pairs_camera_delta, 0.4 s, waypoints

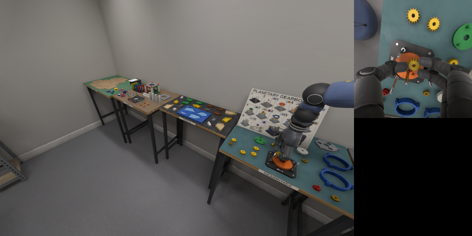R 565 200 697, 0 83 55, 44 -50 75, 20, tips 0 -22 158, 15 21 160, -15 21 160. Base. Camera 615, -1 -83 -56

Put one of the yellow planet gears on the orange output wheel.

position x=+1 y=+10 z=+6 rotation rx=+1.5 ry=-1.2 rz=+0.2 grip=-15 thumb thumb_x=+0 thumb_y=+3 thumb_z=-2 index index_x=+0 index_y=-1 index_z=-2 middle middle_x=+0 middle_y=-2 middle_z=-1 | base forward=+0 left=+0 turn_left=-0.1
